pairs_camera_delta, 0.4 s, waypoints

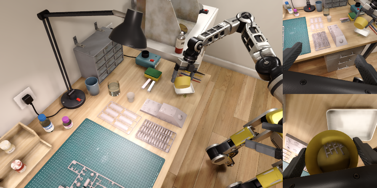R 218 -72 1026, -24 84 49, 93 4 38, 92. L 350 121 555, -63 -14 77, 76 -32 56, 110. Camera 819, 1 -65 -76

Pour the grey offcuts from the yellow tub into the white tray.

R: position x=+28 y=+25 z=+6 rotation rx=-7.5 ry=+1.9 rz=+1.5 grip=-5 | L: position x=+0 y=+0 z=+0
